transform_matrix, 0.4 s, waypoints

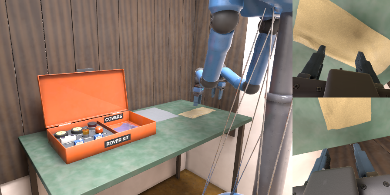R 459 -341 103, 8 0 -100, 100 4 8, 50. L 480 -139 79, 3 2 -100, 36 -93 0, 64. Base. Camera -490 1079 492, 77 -59 -24, -61 -79 1
right matrix: -0.038 0.996 0.075 0.459 0.999 0.038 0.004 -0.341 0.001 0.075 -0.997 0.103; gripper: 0.050
left matrix: 0.932 0.361 0.033 0.480 0.361 -0.933 0.015 -0.139 0.037 -0.002 -0.999 0.079; gripper: 0.064
base: 0.000 0.000 0.000

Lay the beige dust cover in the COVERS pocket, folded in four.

left matrix: 0.998 0.054 0.025 0.494 0.054 -0.999 0.001 -0.165 0.025 0.001 -1.000 0.072
